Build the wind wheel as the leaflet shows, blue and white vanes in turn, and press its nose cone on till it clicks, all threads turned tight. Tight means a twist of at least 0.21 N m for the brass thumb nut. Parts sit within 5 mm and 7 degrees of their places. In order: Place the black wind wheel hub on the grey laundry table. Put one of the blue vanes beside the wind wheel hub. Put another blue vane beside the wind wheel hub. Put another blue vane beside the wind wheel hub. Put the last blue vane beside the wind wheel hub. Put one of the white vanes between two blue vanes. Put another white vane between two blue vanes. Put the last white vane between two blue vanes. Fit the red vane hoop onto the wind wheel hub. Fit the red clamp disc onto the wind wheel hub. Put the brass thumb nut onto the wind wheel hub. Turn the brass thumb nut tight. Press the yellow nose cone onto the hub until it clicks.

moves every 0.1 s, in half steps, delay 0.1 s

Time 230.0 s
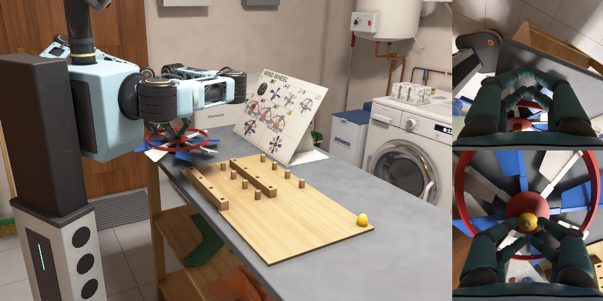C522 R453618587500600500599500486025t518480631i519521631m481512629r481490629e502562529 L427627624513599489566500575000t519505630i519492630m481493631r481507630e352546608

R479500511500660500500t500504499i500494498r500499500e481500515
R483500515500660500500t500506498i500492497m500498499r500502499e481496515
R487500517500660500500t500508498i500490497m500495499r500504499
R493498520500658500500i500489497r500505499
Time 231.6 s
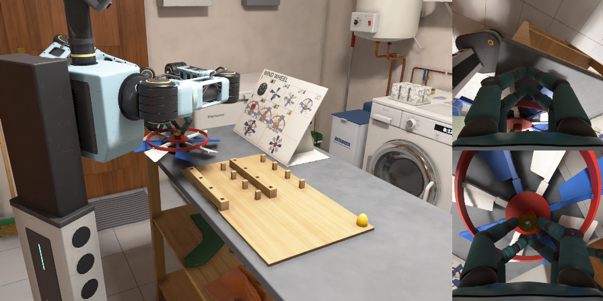C522 R455619596500600500404500529024t518481631i519521631m481509627r481493627e497563532 L427627624513599489566500575000t519505630i519492630m481493630r481507630e352546608

Rt500504499i499493498m500505502r500495502
Ri499494499
Rt500503499i499495499m500504501r500496501
Ri499495499
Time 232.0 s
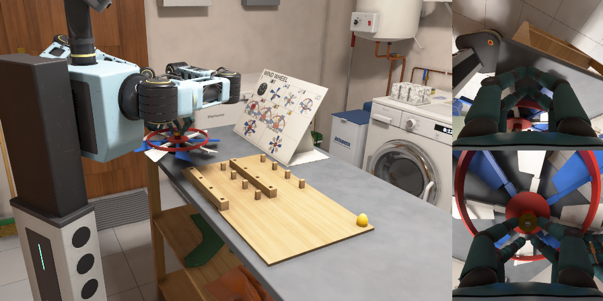C522 R456619596500600500411500546025t518480631i519521631m481513629r481489629e498563532 L427627624513599488566500575000t519505630i519492630m481493630r481507630e352546608

Ri499494498
Ri499495499m500499500r500501500
Rt500501500i500498500m500499500r500501500
Rt500499500i500501500m500501500r500499500
Rt500497500i500503500m500503500r500497500
Rt500495500i500505500m500506500r500494500
Rt500493500i500507500m500510501r500489501
Rt500496500i500504500m500509501r500489501
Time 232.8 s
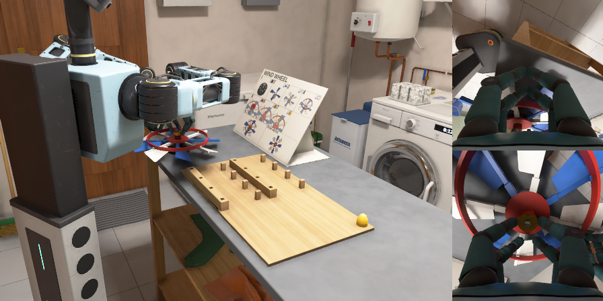C522 R456619596500600500411500546029t518478631i519523631m481516630r481486630e498563532 L427627624513599489566500575000t519505630i519492630m481493630r481507630e352546608

Rm500507501r500491501
Rm500504501
R500500498500488500500
R496500500500472500500
